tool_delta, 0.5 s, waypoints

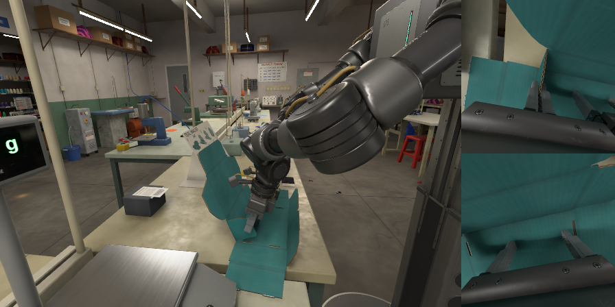R 90 437 714, -26 96 7, 25 0 97, 92. L 42 395 568, -29 96 7, 27 1 96, 3. Base. Camera 454, -1 28 96, 100 3 0

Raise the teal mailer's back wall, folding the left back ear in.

R498503510498499501501 L470502537499500502501 B500500500
